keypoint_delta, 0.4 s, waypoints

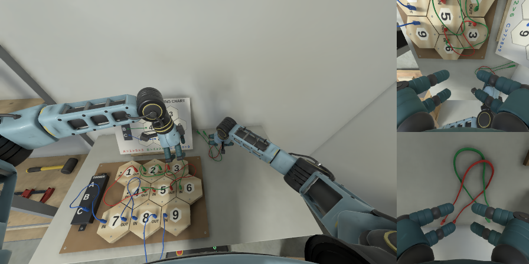R 124 610 463, 2 94 34, -100 0 5, 24, tips 18 -20 109, 19 20 109, -19 20 109, -19 -20 109. L -70 417 279, 22 98 2, -9 0 100, 40, tips 19 28 113, 19 -28 113, -19 -28 113, -19 28 112. Base. Head -5 48. Camera 671, 0 74 67, 100 0 0

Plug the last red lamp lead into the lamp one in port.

R500554500495500501504500501t500503500i500497500m500498500r500502500 L500500500500500505501500496t500501500i500500500m500500500r500500501 B500500500
